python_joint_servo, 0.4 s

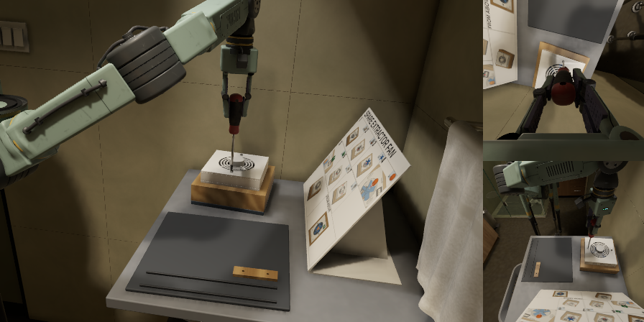R joints 30 122 -80 80 -59 103 155, 717 156 270, 0 0 -100, -99 14 0, 31. Torso joints 579. Base. Camera 496 -749 522, 24 89 -39, 97 -23 7
arm.servo_j([0.519, 2.137, -1.404, 1.403, -1.023, 1.803, 2.706])
arm.gripper.move(0.031)
torso.move(0.579)
base.move(0.000, 0.000, 0.000)

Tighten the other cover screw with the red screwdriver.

arm.servo_j([0.486, 2.031, -1.293, 1.396, -1.141, 1.898, 1.817])
arm.gripper.move(0.020)
